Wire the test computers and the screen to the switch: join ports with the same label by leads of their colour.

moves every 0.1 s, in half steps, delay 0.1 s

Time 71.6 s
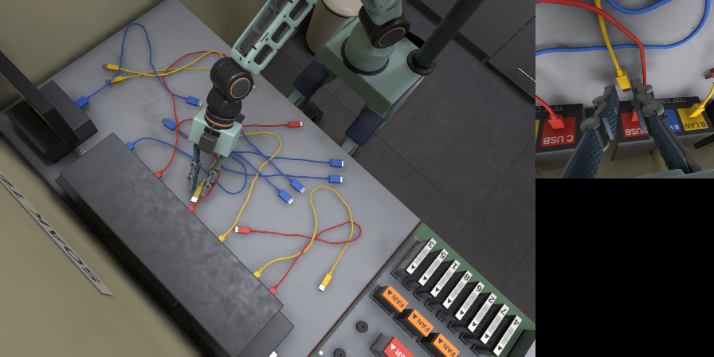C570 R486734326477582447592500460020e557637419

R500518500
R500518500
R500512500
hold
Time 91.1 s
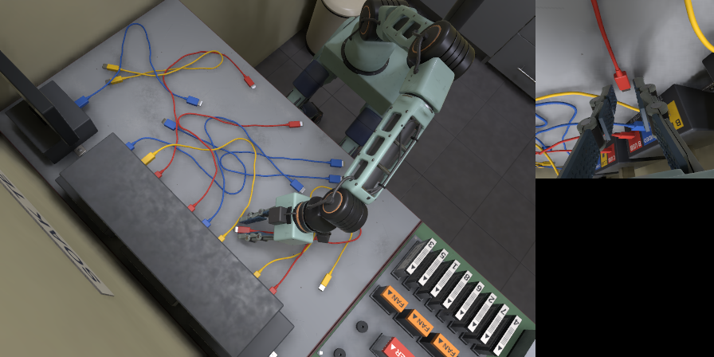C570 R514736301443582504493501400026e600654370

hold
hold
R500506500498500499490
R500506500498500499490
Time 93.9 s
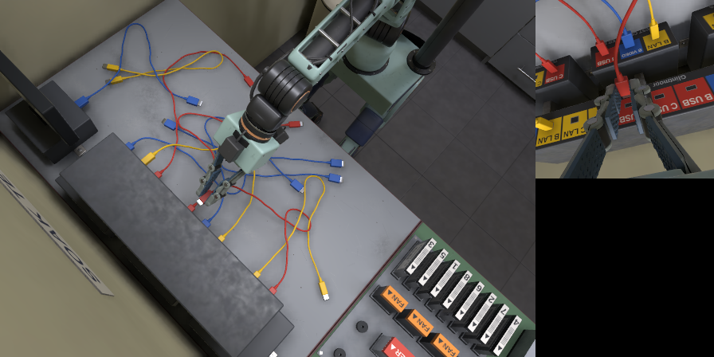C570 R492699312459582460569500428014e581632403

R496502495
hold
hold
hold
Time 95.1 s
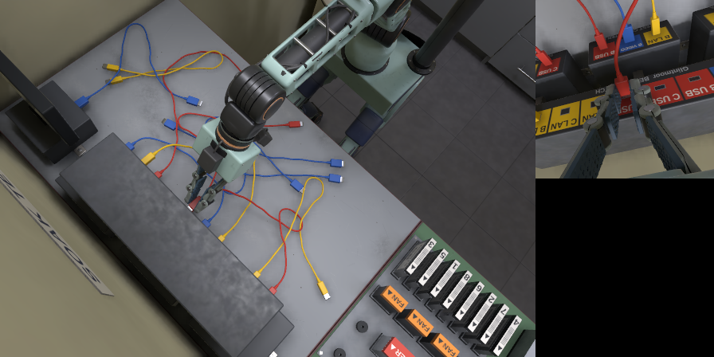C570 R487698308466587465571500430014e572639395

R478500478494500506500
R475502476493500507500
R477502477
hold
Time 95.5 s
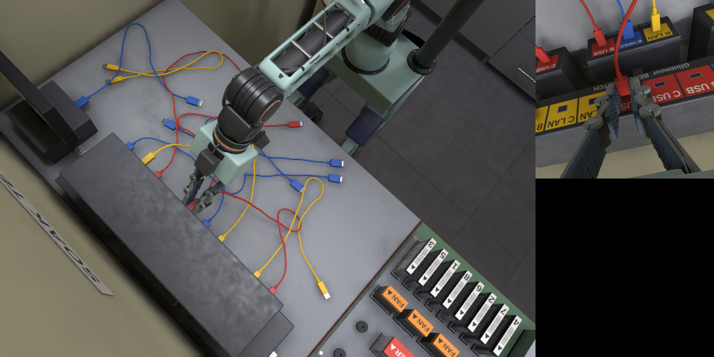C570 R486699307466587465571500430014e571641394

R487500487495500504500
R491500492498500503500
R496500495
R498500499499500502500
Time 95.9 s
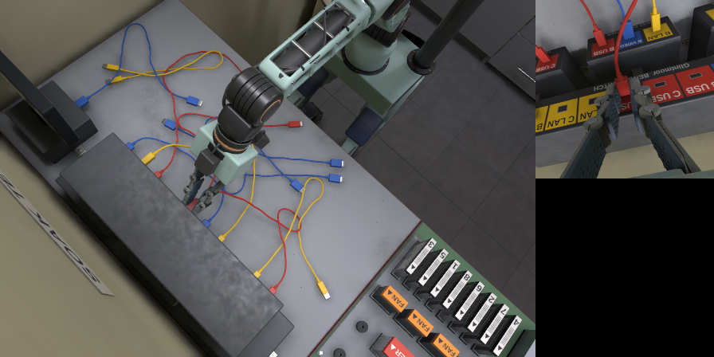C570 R486699307465587465571500430014e571641394

R498500499
hold
hold
R498500499500500500511
hold
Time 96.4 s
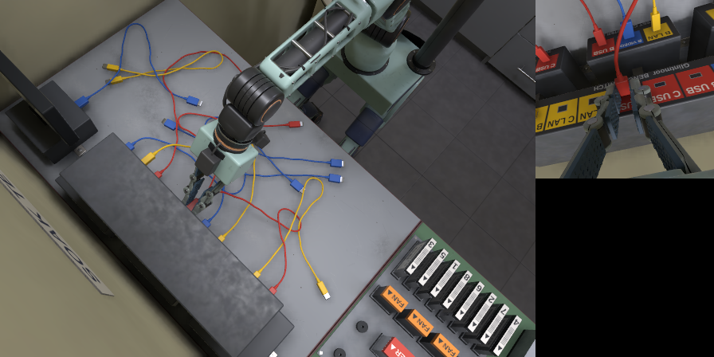C570 R486699307465587465571500430014e571640394

hold
hold
R499496502
R501490506
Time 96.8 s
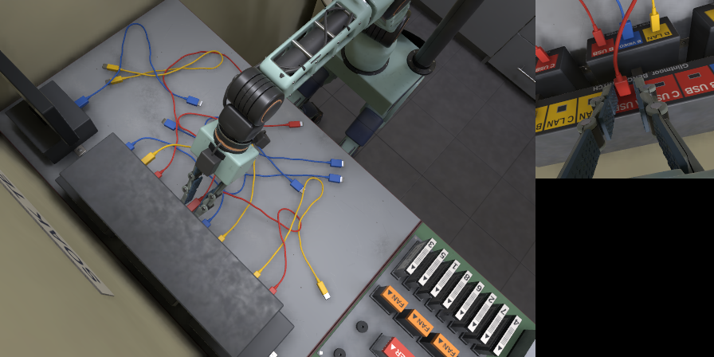C570 R486698306465587465572500430026e571640395

R514482504500496500500
R532478502500488500500
R553488489499478502497
R569506472499466502497
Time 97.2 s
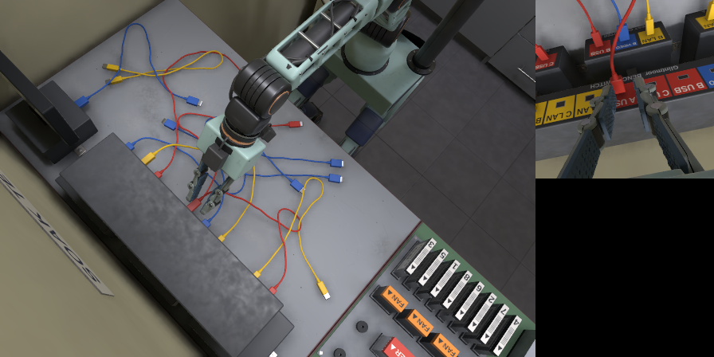C570 R492695306468587461577500437023e574637398

R582522456497458501500
R585530451497454501500
R588534451496454502500
R590534447496452502500
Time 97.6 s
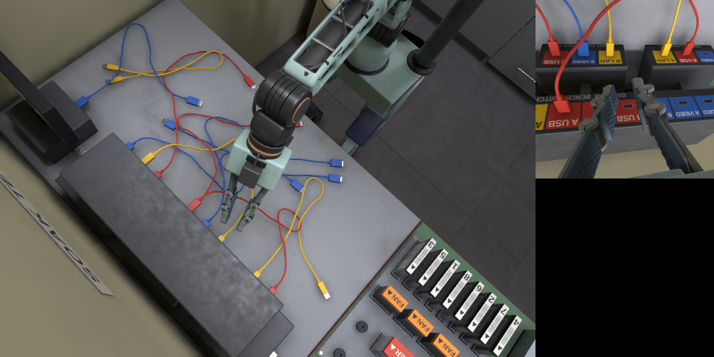C570 R508700298480586452592500461023e576635400

R589532449497452501500
R587534449497452498500
R589534449497452498500
R591534450496452499500
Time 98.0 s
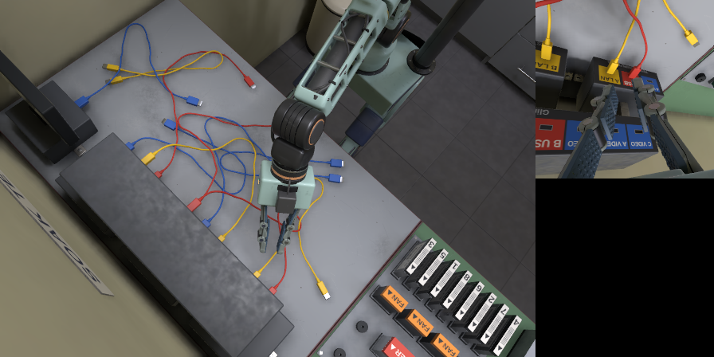C570 R528707286498584446600500497023e575636400

R588532451496454499500
R589534449496452499500
R581536451497456498500
R570538456497464498500
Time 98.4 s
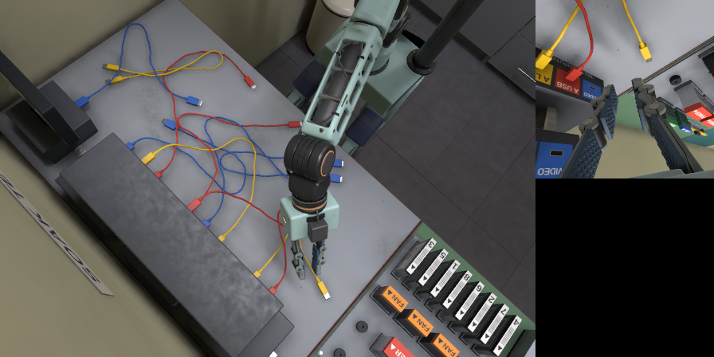C570 R547714275518583447595500532023e571641393

R550534464498476499500
R530526477498488499500
R513516487
hold
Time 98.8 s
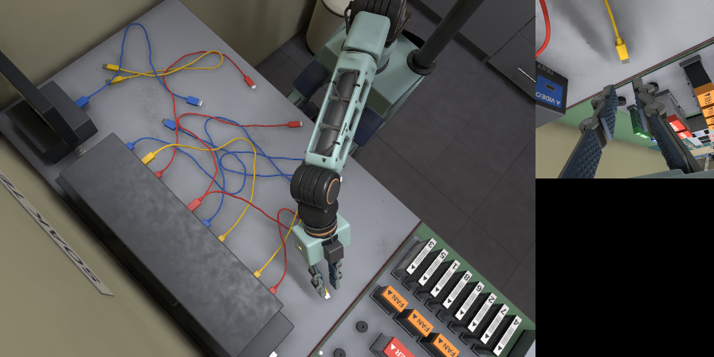C570 R557721269526582449589500546023e568648386

R500502500500500500500
hold
hold
R501514506
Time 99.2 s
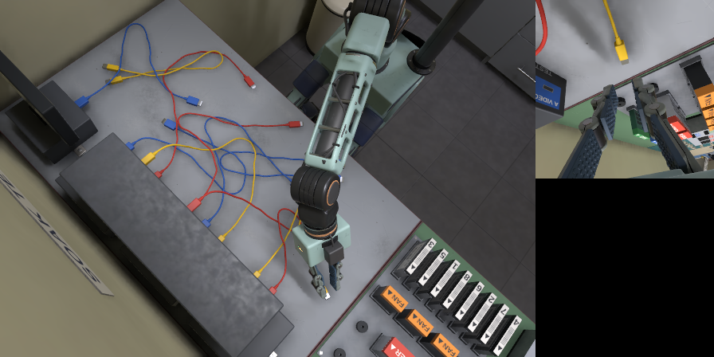C570 R557721268526582449589500546023e568648386

R503530509
R503546509
R502554508500502500500
R501552506e499506494
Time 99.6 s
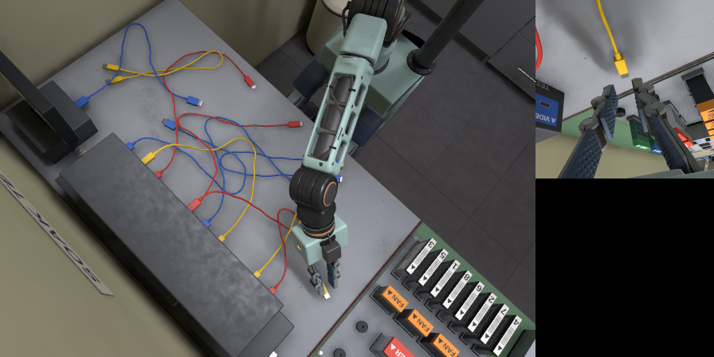C570 R558729270526582449589500546023e567648386

R501540503
R501526498
R498518499
hold
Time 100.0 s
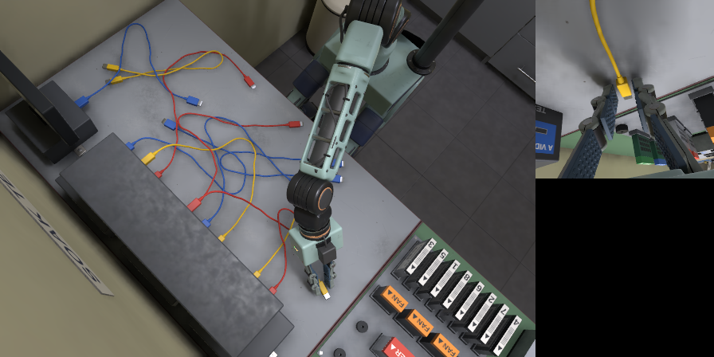C570 R558737270526582449589500545023e566650385

hold
R500502500500500500477
hold
hold
hold
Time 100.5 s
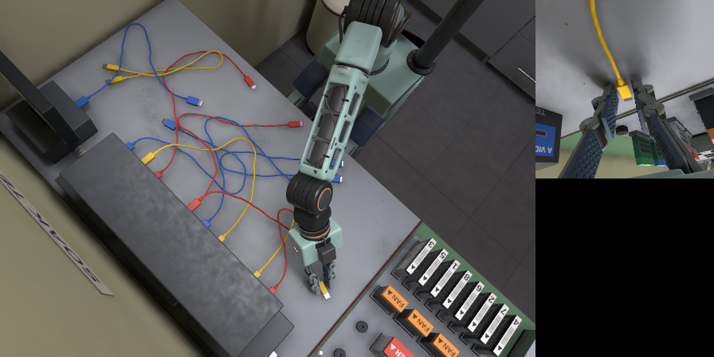C570 R558737270526582449589500546017e566650385

hold
hold
hold
hold
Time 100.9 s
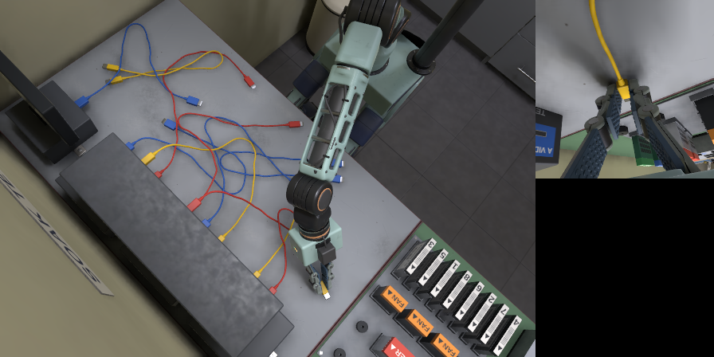C570 R558737270526582449589500545012e566650385

R496492507
R492480512500502500500
R489462524500506500500
R486450532500508500500
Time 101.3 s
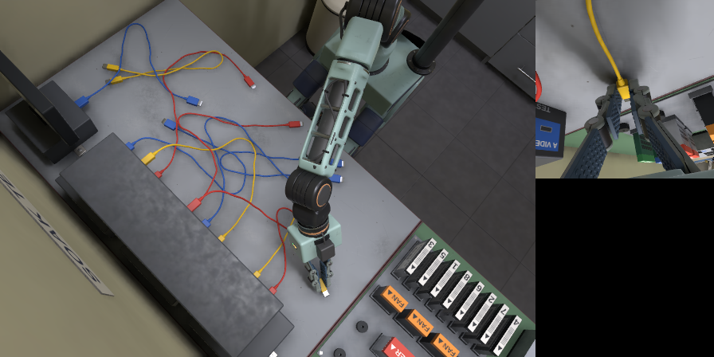C570 R557734272526582448590500544012e566649386

R483440537500508500500
R481438540501508498500
R478438541501510498500
R474440543500512500500
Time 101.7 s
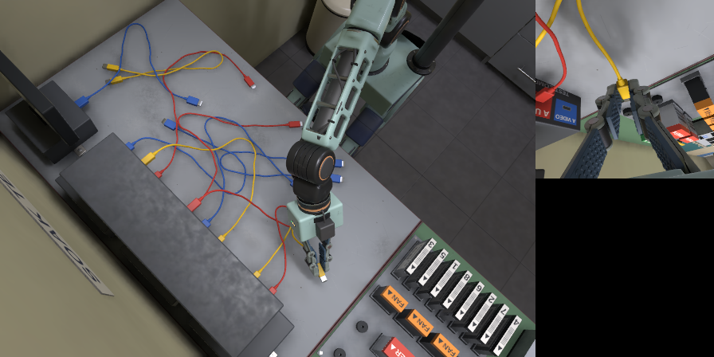C570 R553722280522582446592500538012e569641395

R462448547502518501500
R451456552503528499500
R436464556500536500500
R425468563500540500500
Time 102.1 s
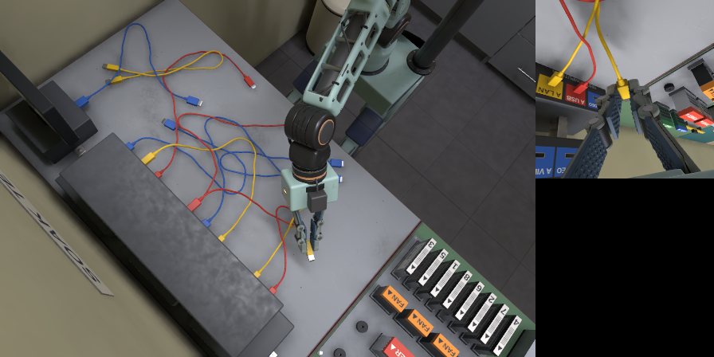C570 R543711291513582444598500522012e574634404

R422472566500542500500
R423472564500544500500
R423472564500544500500
R421472565502544501500
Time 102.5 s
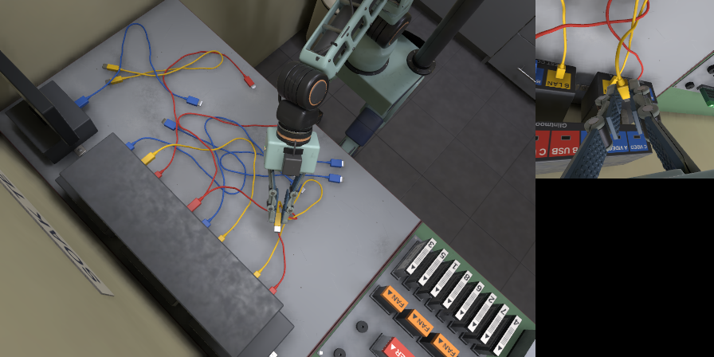C570 R524704307492581442599499485012e582628416

R423474564502542501500
R423474564500544500500
R421472565500544500500
R422472563502544501500
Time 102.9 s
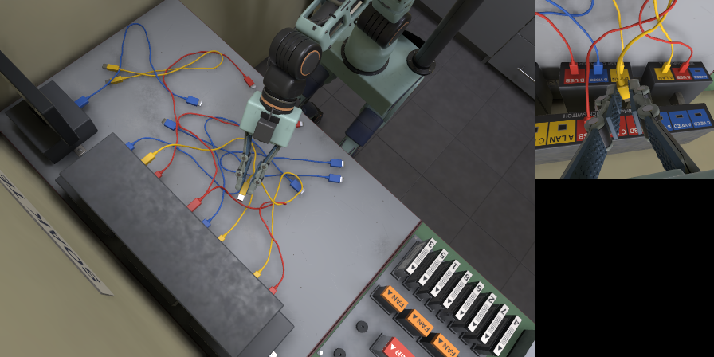C570 R509699320476581447590499457012e585626420

R426480549502540501500
R428488532500534500500
R433506499500524500500
R441516473500516500500
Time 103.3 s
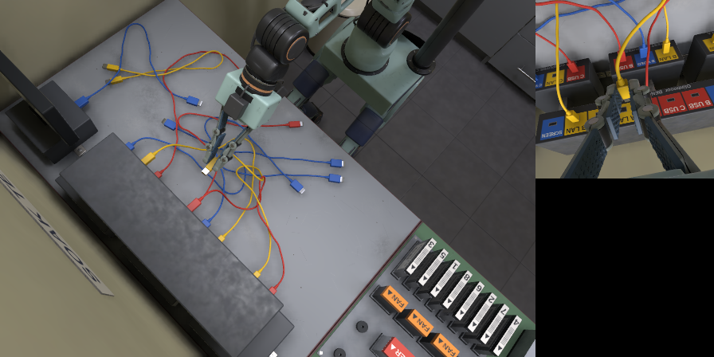C570 R493695329463582456576499435012e584626420

R451522462501510503500
R461518465
R476512474
R487506487
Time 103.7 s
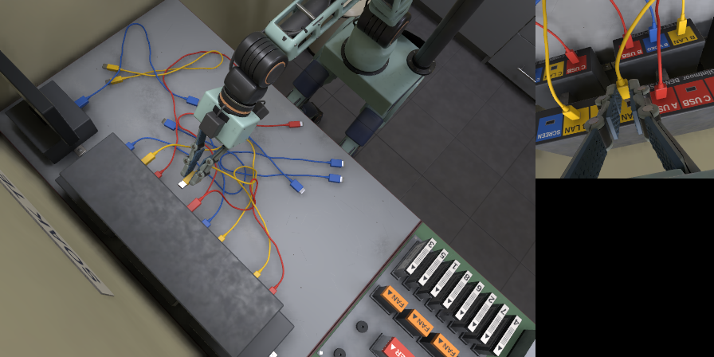C570 R484699321459582459572500430012e577631411

R496500495
hold
hold
hold
R496500495501502498500
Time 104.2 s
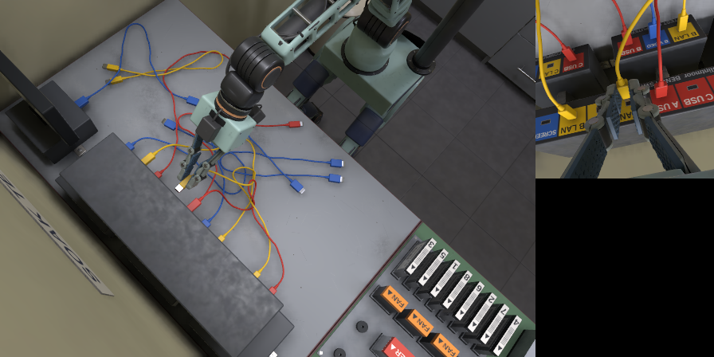C570 R483699320459581458572500430012e575632409

R491500492502502497500
R489502488
R489500491
R489500491
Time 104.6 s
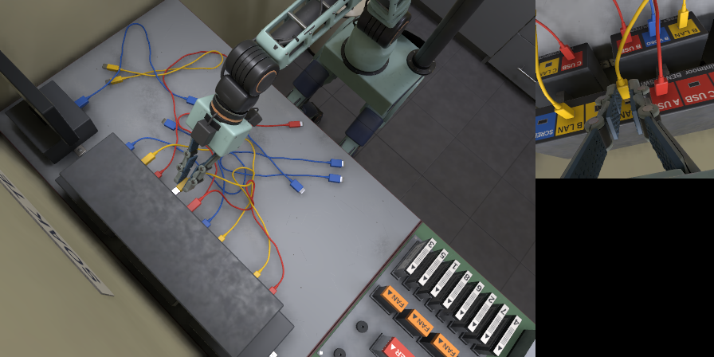C570 R481699318460582460571500430012e573633407

R489500491
R484500484499500502500
R480502479498500503500
R478502478495500504500
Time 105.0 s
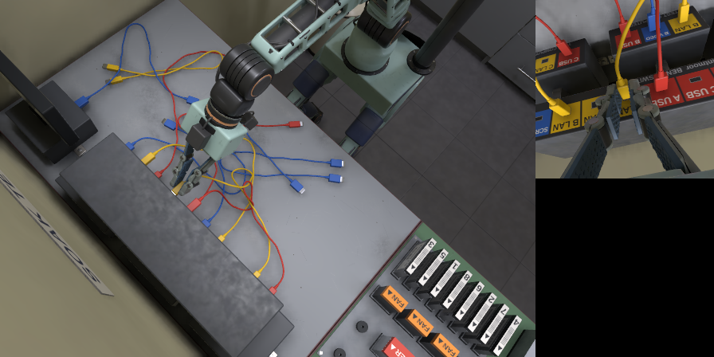C570 R479699316460582460571500430012e571635405

R480502479494500506500
R478502478
R480502479
R484502484495500504500
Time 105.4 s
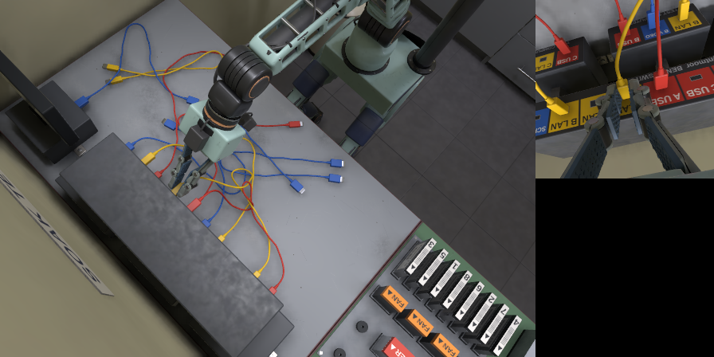C570 R478699316460582459571500430012e570636403

R489500491498500503500
R494500494
R497500498499500502500
R497500498
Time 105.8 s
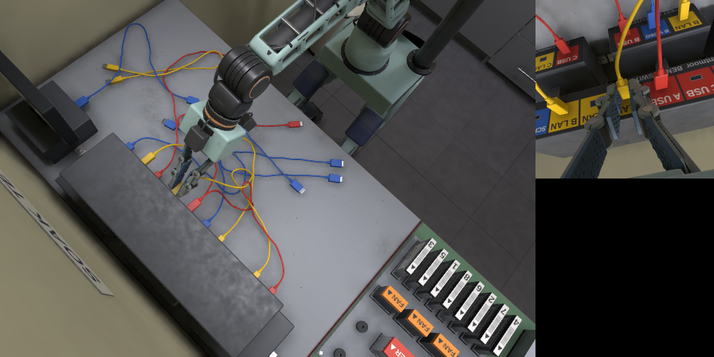C570 R478699316460582459571500430012e570636404

hold
hold
R500500500500500500500
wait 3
R500500500500500500511
hold
hold
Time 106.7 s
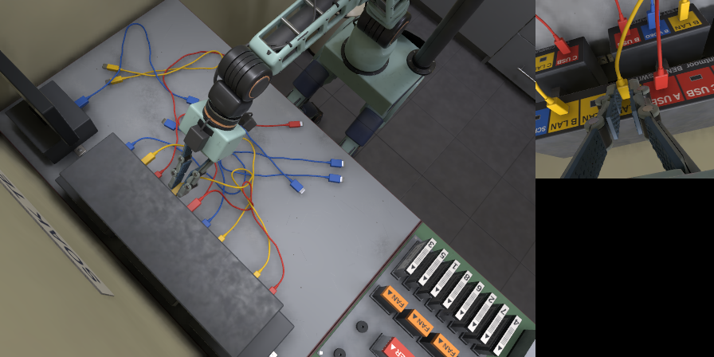C570 R478699316460582459571500430014e570636404

hold
R502498501
R504490505
R511478509500496500500
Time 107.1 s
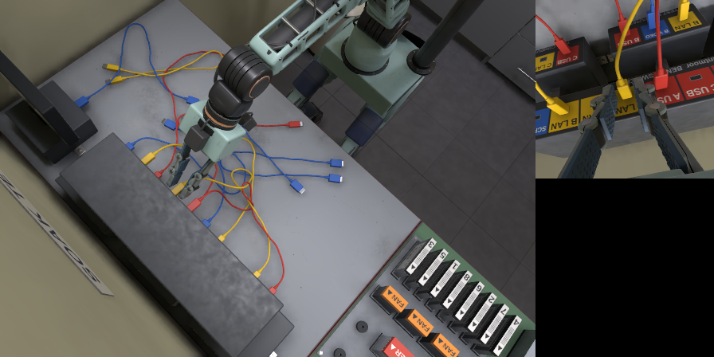C570 R479699316460582460571500430024e570636404

R520462521500490500500
R532458528500482500506
R544468532500468500500
R553490533500454500500
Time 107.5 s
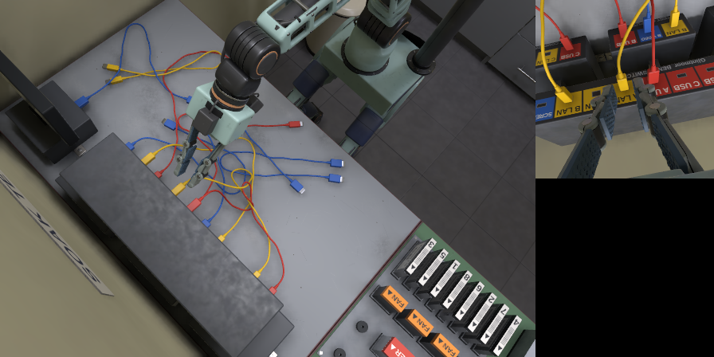C570 R484691320464582455578500438027e573632410

R557510530500446500500
R560524528500444500500
R563530528501440498500
R562530529501440498500
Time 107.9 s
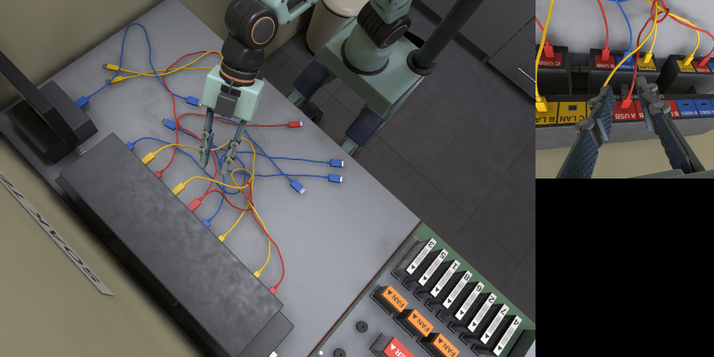C570 R497694327484582445596500473030e576628420

R559530530500440500500
R562530529500440500500
R564530530503440499500
R559530530503442499500
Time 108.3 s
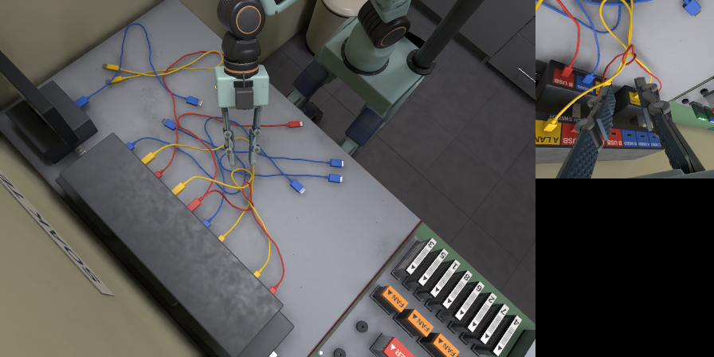C570 R512701334513582444597500523030e574628424

R561530531500440500500
R559530530500442500500
R558528529501444498500
R550524526501450498500
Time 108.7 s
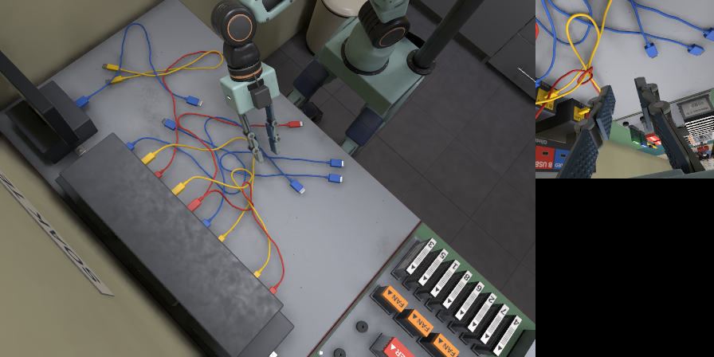C570 R525707341535582455579500562030e570630424

R536516519500464500500
R522510510500480500500
R509506504503492499500
hold
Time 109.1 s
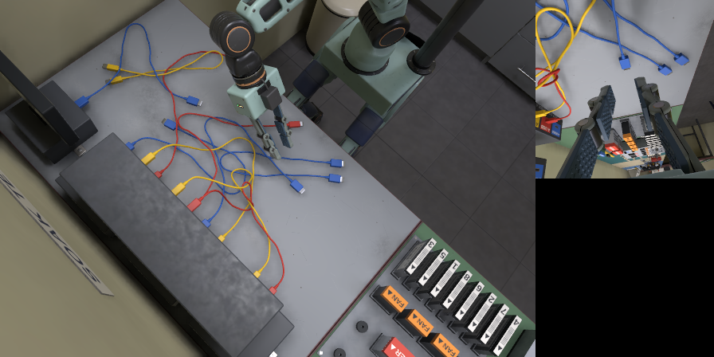C570 R531710344543582461566500575030e568631423

R500500500500500500500
hold
hold
R508514491500500500497
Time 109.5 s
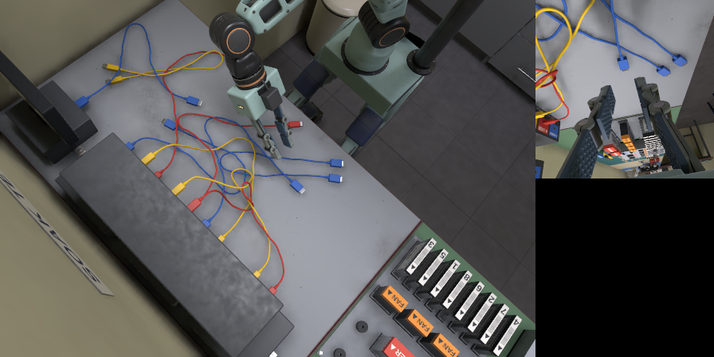C570 R531710344543582462566500575030e568631423

R519532482500502500500
R528546473
R530550472500502500500
R532552471500504500500
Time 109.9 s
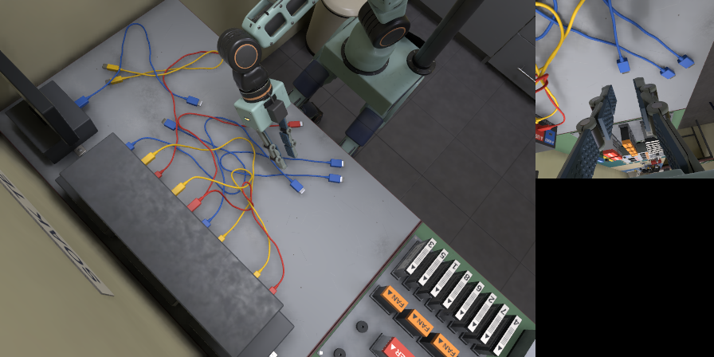C570 R535717340543582462567500574027e568631422

R534552470
R535548468
R533546469500502500500
R528540473
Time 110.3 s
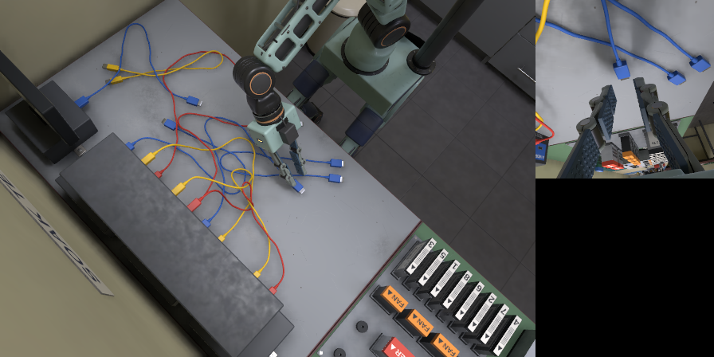C570 R543728333542582461568500573027e567632419

R524538478
R514530486
R503522495
R494512506
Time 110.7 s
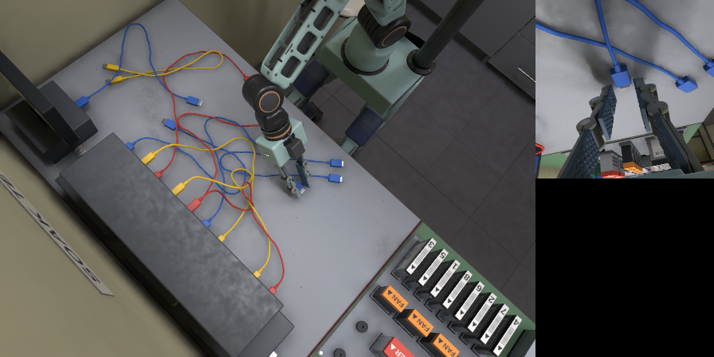C570 R547736329542582461568500573027e565634416

R488504511
R487502513
R488502511
hold
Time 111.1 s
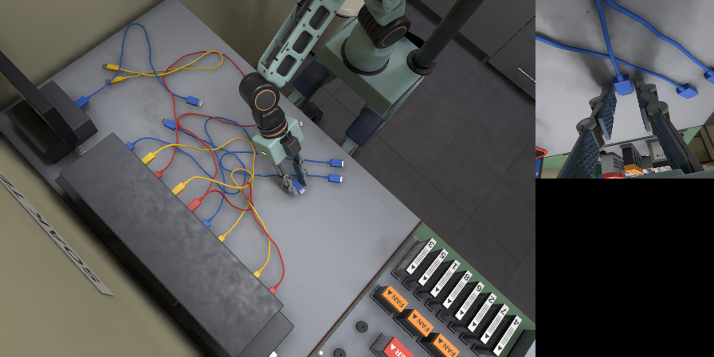C570 R545737331542582461569500573027e564634416

R495504504
hold
R499504502502500501473
hold
hold
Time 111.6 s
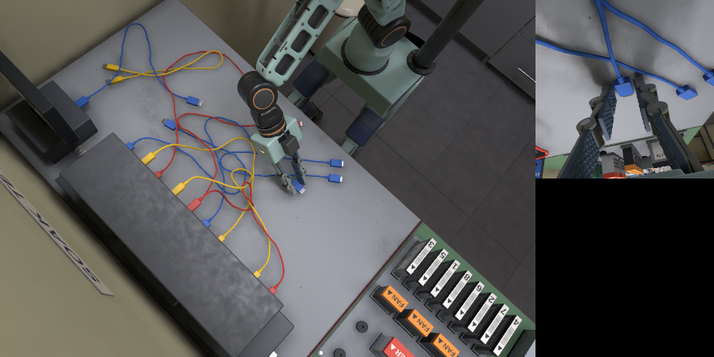C570 R544737331542582461569499573025e564634416

R496502499499500502500
hold
hold
hold
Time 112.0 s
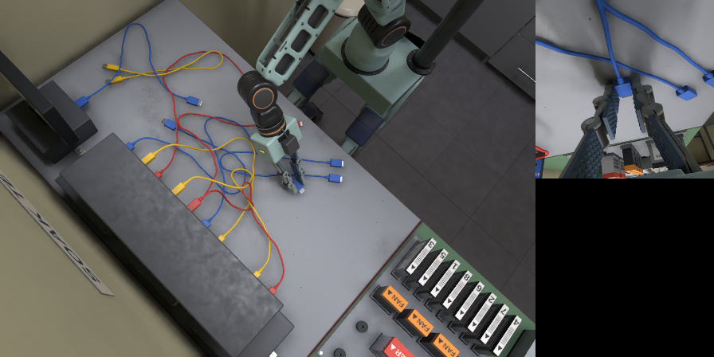C570 R544737331542582461569500573018e564634416

hold
R495492504500502500500
R489480509500506500500
R481462518500510500500
R473446526500512500500
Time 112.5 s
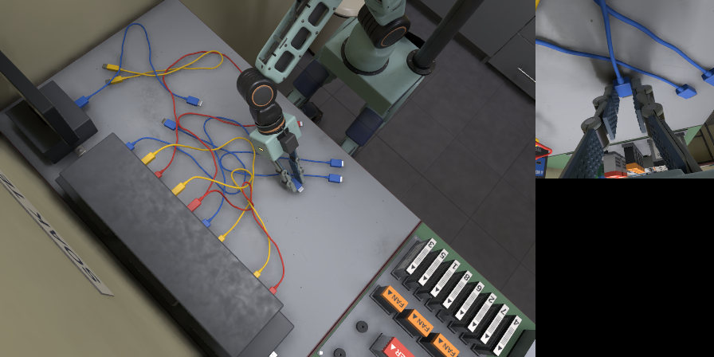C570 R543735332541582460570500571018e565633417

R468438529500514500500
R466434530500516500500
R466434526500518500500
R468440515501522498500
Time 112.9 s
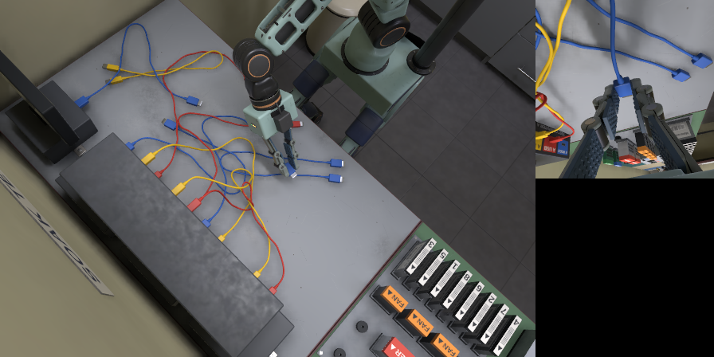C570 R536722338536582455577500563018e572629423

R471452490499532497500
R474462463498542499500
R478472440500550500500
R479476426499554502500
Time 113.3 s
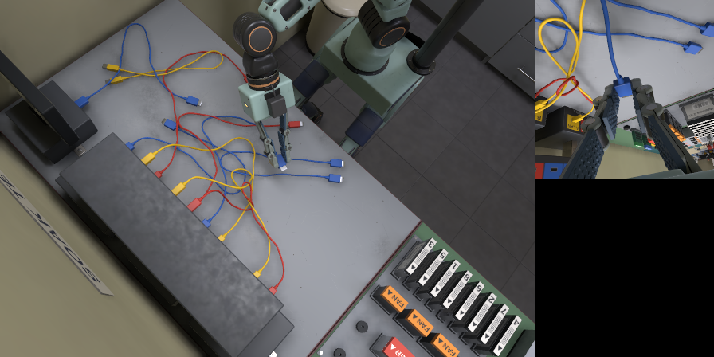C570 R530711337526581448590499543018e577627426

R479478419497558501500
R479478419497560501500
R477478420499560502500
R477478420499560502500
